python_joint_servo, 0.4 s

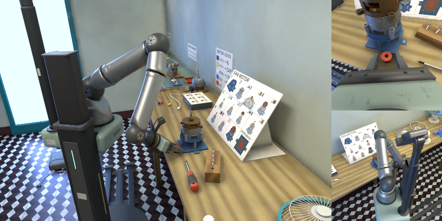R joints 84 57 -43 133 105 89 10, -17 -406 20, 63 -53 -57, -65 -76 0, 47. Torso joints 507. Base. Camera -994 -691 610, 88 29 -38, 29 -96 -7
arm.servo_j([1.473, 0.987, -0.753, 2.322, 1.836, 1.548, 0.169])
arm.gripper.move(0.047)
torso.move(0.507)
base.move(0.000, 0.000, 0.000)

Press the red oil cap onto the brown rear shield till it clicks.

arm.servo_j([1.472, 0.987, -0.752, 2.323, 1.836, 1.548, 0.168])
arm.gripper.move(0.020)
